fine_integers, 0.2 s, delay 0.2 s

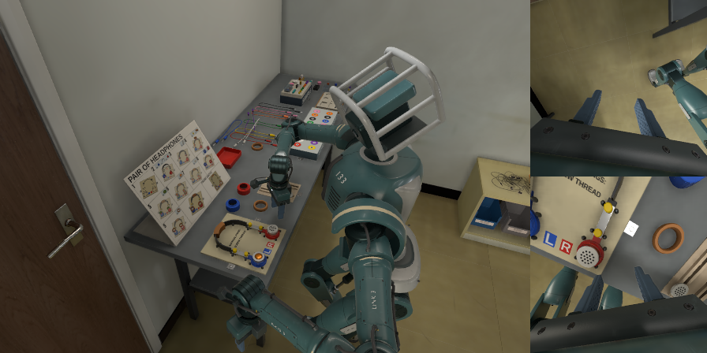R 318 -78 73, 1 0 -100, 52 -86 0, 54. L 304 400 66, 1 0 -100, -59 -81 -1, 57. Base. Camera 177 812 950, 16 -76 -62, -98 -20 0
31846,-7792,7253,-30261,-8418,-142,5397,30379,39985,6622,-29823,9653,-121,5694,0,0,0

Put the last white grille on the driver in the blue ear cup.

30514,-19232,6735,-30285,-8430,-70,5397,30363,39980,6623,-29815,9648,-115,5694,5,-6,2
